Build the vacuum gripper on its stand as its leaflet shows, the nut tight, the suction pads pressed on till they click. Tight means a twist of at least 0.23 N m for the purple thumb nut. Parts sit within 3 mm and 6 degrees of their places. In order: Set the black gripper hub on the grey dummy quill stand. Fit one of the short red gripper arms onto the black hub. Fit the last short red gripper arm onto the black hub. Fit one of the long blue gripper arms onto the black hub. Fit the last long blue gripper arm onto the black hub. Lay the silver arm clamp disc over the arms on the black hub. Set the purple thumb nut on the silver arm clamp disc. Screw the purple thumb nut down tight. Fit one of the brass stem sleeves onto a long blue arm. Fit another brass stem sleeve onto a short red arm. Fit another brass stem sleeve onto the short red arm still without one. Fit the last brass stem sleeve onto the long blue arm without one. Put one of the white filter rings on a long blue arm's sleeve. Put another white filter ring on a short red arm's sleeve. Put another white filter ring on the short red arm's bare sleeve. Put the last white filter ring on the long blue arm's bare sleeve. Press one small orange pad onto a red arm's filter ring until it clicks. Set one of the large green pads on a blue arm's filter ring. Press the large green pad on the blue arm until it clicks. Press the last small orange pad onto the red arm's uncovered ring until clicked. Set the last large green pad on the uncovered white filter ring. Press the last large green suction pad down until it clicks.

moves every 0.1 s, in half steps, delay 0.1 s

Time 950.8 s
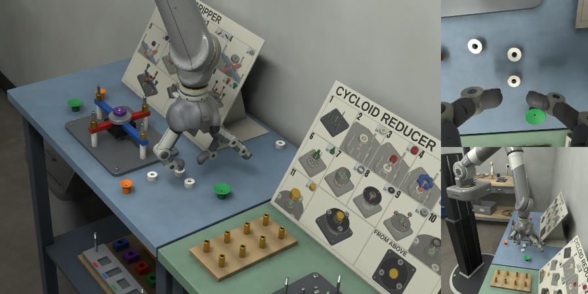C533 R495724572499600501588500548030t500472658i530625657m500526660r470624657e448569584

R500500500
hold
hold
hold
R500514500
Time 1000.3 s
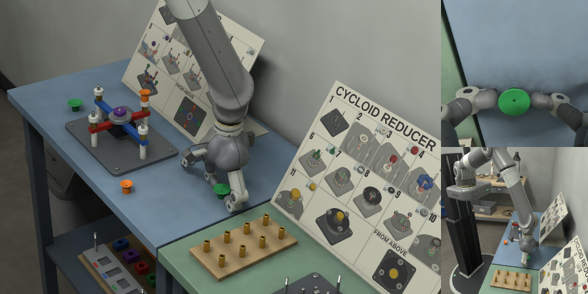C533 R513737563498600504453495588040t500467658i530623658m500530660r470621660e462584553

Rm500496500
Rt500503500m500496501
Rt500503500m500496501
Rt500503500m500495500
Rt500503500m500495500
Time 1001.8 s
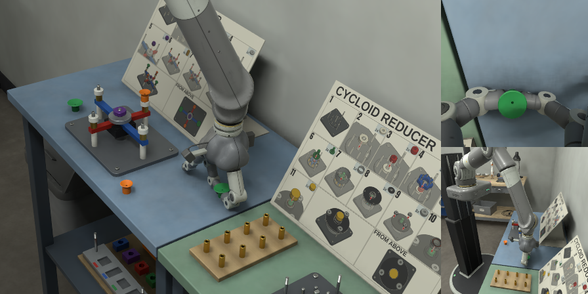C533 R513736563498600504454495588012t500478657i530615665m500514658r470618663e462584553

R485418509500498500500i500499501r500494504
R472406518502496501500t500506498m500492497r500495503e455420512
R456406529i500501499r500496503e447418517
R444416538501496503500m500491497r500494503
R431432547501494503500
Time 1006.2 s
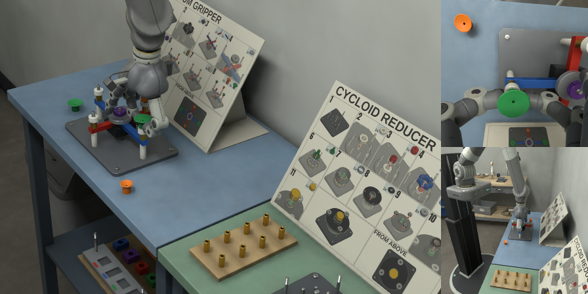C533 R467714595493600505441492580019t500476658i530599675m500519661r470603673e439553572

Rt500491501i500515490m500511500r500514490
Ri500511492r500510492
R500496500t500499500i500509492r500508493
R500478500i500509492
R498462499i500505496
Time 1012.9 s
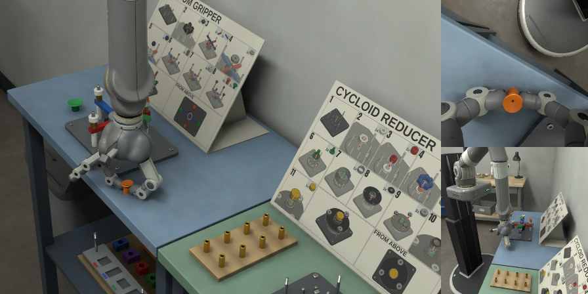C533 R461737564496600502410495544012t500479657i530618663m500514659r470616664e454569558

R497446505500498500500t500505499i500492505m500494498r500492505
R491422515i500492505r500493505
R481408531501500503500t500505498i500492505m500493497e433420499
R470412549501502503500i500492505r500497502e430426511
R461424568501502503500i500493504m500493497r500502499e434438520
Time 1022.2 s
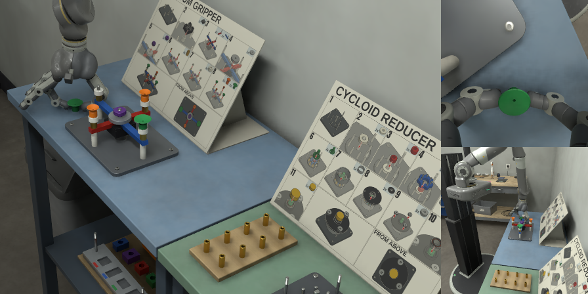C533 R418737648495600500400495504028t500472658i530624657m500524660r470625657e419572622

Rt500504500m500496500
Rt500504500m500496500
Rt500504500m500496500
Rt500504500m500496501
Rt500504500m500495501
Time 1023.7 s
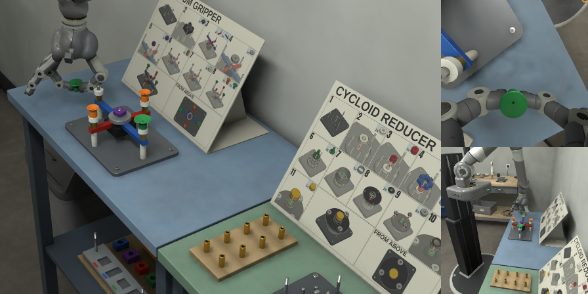C533 R420720647495600501400495503010t500480657i530608669m500514659r470608670e417560613

R545430469i500492504r500493504e521454424
R555450461499502506500i500493504r500494503e531472430
R555480461499504506500e536492449
R546504467500504504500i500495503r500496502
R529518480i500496502r500496502
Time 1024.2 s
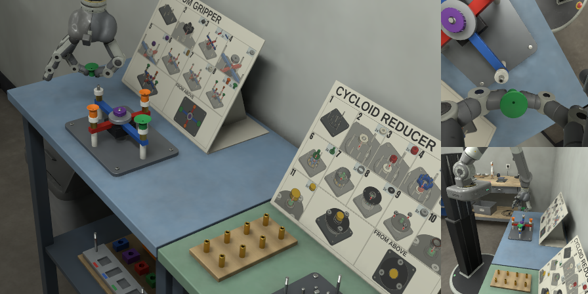C533 R431706639492600501400492505010t500480657i530599674m500514659r470600674e423549595

R515520491
R505512496
hold
R500500500
hold
hold
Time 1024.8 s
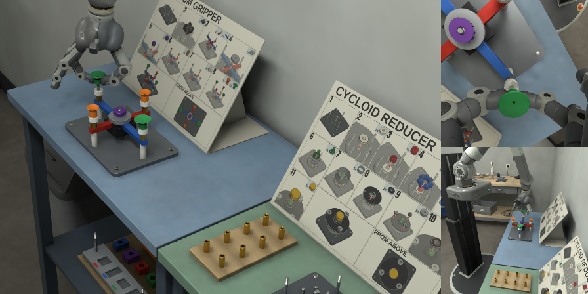C533 R435710636491600501401491506011t500480657i530595676m500515660r470596676e427552594

R500500500
R501502498
R501504498
R500504500
R500506500
R500510500
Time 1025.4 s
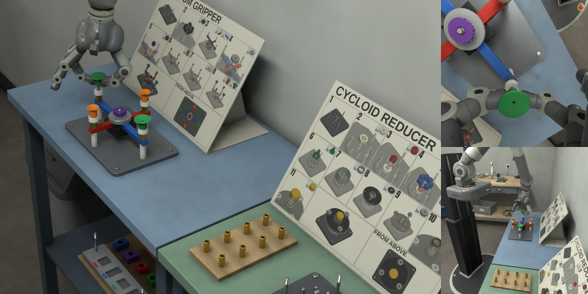C533 R435711636491600501401491506012t500480657i530595676m500515660r470596676e427553594

R500512500
R500510500
R498510499
R498510499
R500506500
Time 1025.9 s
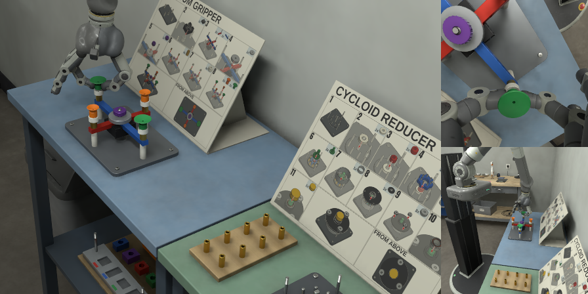C533 R435713636491600501401491506012t500480657i530595676m500515660r470596676e429555596

hold
R500500500t500505498m500489494r500499500
hold
hold
hold
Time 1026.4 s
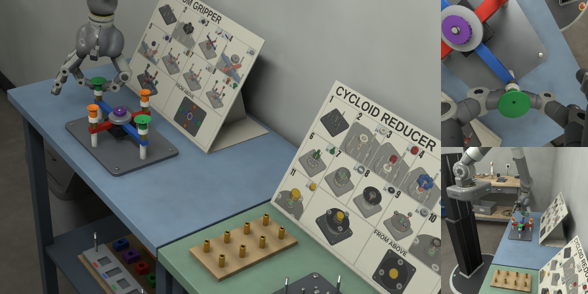C533 R435714636491600501401491506012t500479657i530595676m500515660r470595676e429555596

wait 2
Rt500503499m500494497
Rt500500501m500499500
Rt500498500m500501500
Rt500497500m500502500
Rt500496500m500503500
Rt500492500i500508496m500509499r500508496
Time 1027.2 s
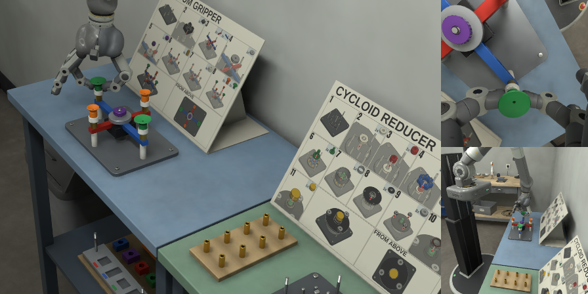C533 R435714636491600501401491506016t500478657i530595676m500517661r470595676e429555596

R501500498t500482502i500517491m500517499r500518490
Rt500487501i500517490m500514500r500520488
Rt500493500i500516489m500508500r500518488
Rt500499499i500514490r500513490
R500490500i500510492r500508493
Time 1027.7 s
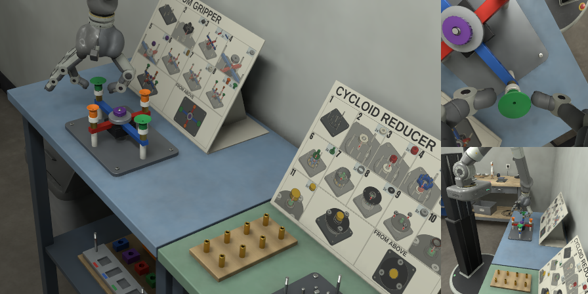C533 R435714636491600501401491506045t500464658i530611667m500532660r470613666e429555596

R500470500i500506495r500505496
R498460499
R496462500
R487474502498500499500i500505496
R467490504498500496500
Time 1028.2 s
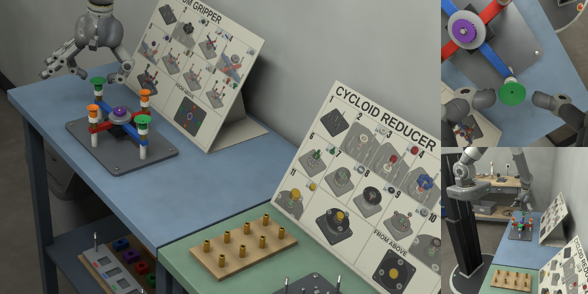C533 R435707636491600501401491506046t500464657i530621660m500533660r470625657e426550592

R458502503499500495500i500503497
R468512502500500496500
R484516500
R496516500
R500514500
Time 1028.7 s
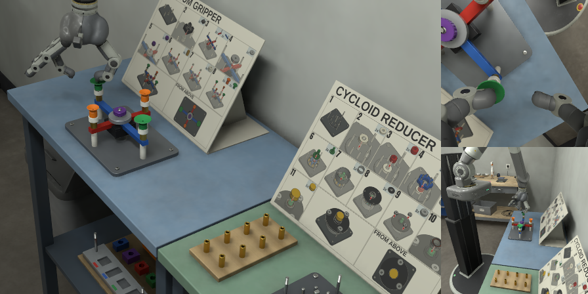C533 R427707636494600500400494507046t500464657i530624657m500533660r470625657e420548596

R500512500t500500501
R497514501500500500500
R497516501
R497516501t500500503
Rt500499503
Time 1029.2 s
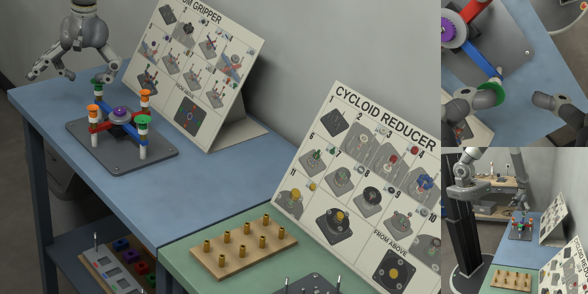C533 R428709636496600501400496507045t500465656i530625657m500533660r470625657e419549599

Rt500499504
R496514500
hold
Rt500498505
hold
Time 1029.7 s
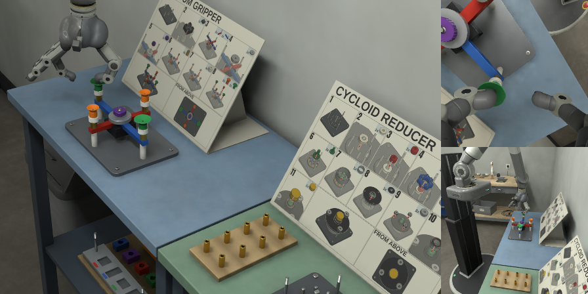C533 R428709636497600501400497507044t500465656i530625657m500533660r470625657e418549599

hold
R498488499500500504500t500497505
R501458498499500502500
R502428497t500499501
R500412493t500501497
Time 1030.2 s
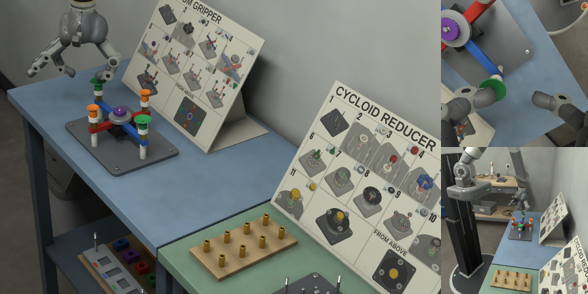C533 R428705637497600500400497507047t500463661i530625657m500533660r470625657e416546596

R502414482500502500500
R502426466
R502444443498500499500
R504458425
R503472427498500499500
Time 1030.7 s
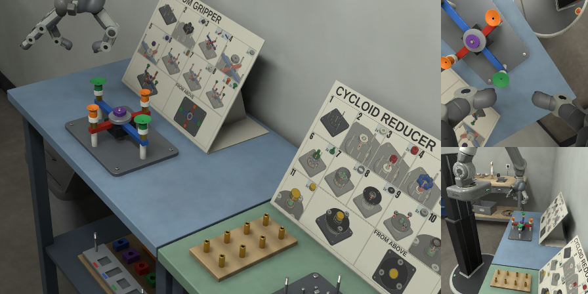C533 R428684629499600500400498508046t500464658i530625657m500533660r470625657e405533578

R502484440498500499500
R502492459
R502494473498500499500
R501496487
hold
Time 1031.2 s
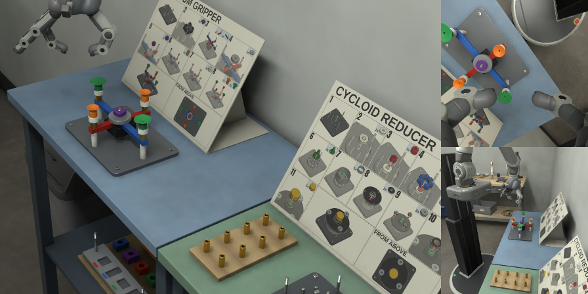C533 R429679614500600500400500507046t500464658i530625657m500533660r470625657e397528568

hold
hold
hold
hold
hold
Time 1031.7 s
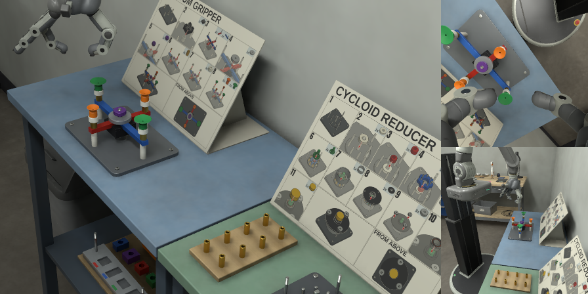C533 R429679614500600500400500507046t500464658i530625657m500533660r470625657e397528568

hold
hold
hold
hold
hold
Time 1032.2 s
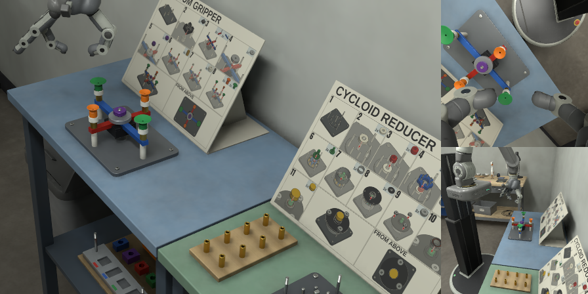C533 R429679614500600500400500507046t500464658i530625657m500533660r470625657e397528568

done
